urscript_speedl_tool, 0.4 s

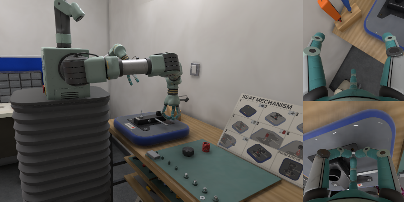R 127 399 1193, 0 100 1, -28 1 -96, 12, tips 0 -14 133, 12 7 133, -12 7 133. L -84 213 1503, 59 81 -3, -4 -1 -100, 142, tips 0 82 147, 71 -41 147, -71 -41 147. Base. Camera 479, 1 24 97, 100 -3 0

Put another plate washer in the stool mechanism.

speedl(in_tool([0.000, -0.001, 0.041, 0.00, 0.00, 0.00]), a=5) # right
rq_move(255) # right
set_thumb([0.000, 0.000, 0.000]) # right
set_index([0.000, 0.000, 0.000]) # right
set_middle([0.000, 0.000, 0.000]) # right
speedl(in_tool([-0.001, -0.001, 0.000, 0.00, 0.00, 0.00]), a=5) # left
rq_move(0) # left
set_thumb([0.000, 0.000, 0.000]) # left
set_index([0.000, 0.000, 0.000]) # left
set_middle([0.000, 0.000, 0.000]) # left
set_base([0.000, 0.000, 0.000])
